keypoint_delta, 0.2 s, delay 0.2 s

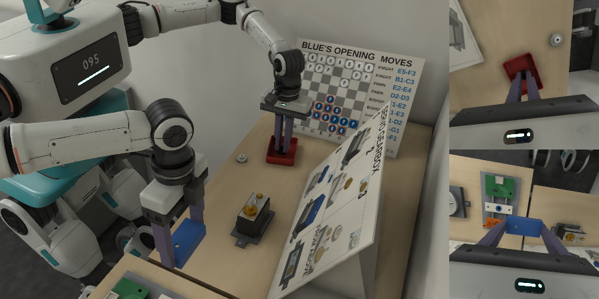R -89 578 477, 0 100 0, 46 0 89, 89. L 150 691 908, 0 100 0, -89 0 46, 13. Camera 720, -1 61 79, 100 2 0

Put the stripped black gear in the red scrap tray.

R500500500505500509495500491 L500502500485501508515501493
